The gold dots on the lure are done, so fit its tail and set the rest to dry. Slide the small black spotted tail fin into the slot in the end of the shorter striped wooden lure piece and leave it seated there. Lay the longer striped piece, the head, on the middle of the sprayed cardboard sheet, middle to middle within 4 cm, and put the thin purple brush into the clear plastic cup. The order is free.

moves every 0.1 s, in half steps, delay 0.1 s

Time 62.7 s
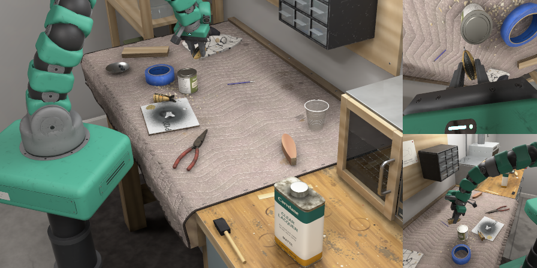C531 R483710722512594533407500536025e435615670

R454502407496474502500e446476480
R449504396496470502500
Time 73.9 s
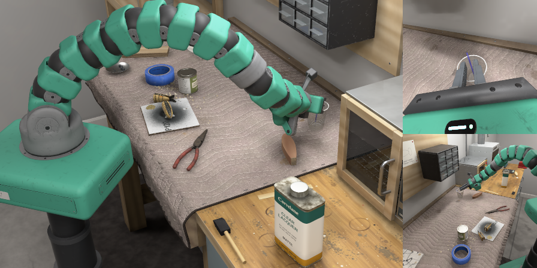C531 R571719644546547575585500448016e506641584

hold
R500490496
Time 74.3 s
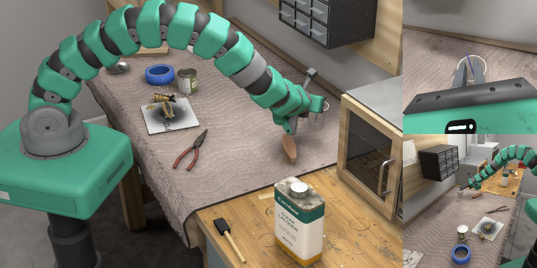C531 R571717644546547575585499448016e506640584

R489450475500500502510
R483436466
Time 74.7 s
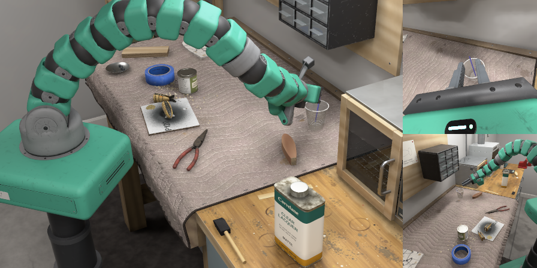C531 R567703637546547575585500448030e500627577

R489454475
R493476487e480466496
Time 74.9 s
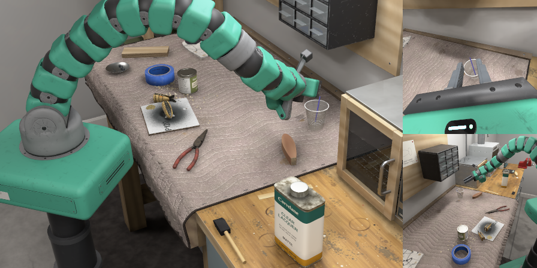C531 R566699635546547575585500448030e499625575

R501494494e490480503
hold
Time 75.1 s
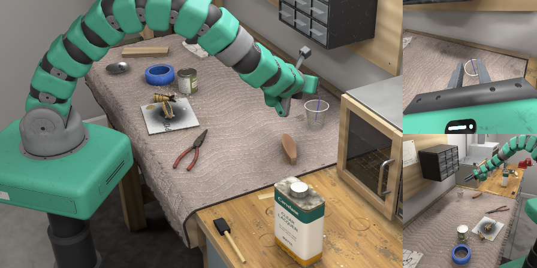C531 R565697634546547575585500448030e498621575

hold
hold
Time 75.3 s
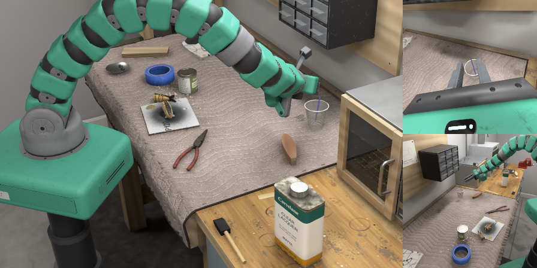C531 R565697634546547575586500448030e498621575

hold
hold
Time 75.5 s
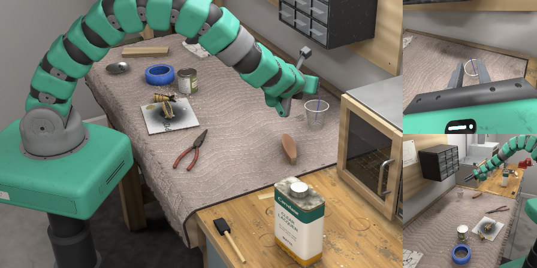C531 R565697634546547575586500448030e498622575

hold
hold
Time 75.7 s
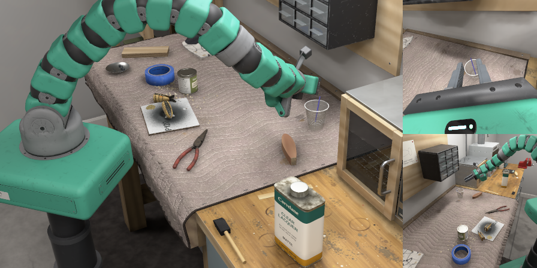C531 R565697634546547575586500448030e498622575

hold
hold
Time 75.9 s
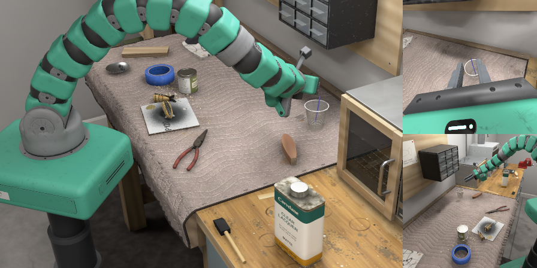C531 R565697634546547575586500448030e498622575

done
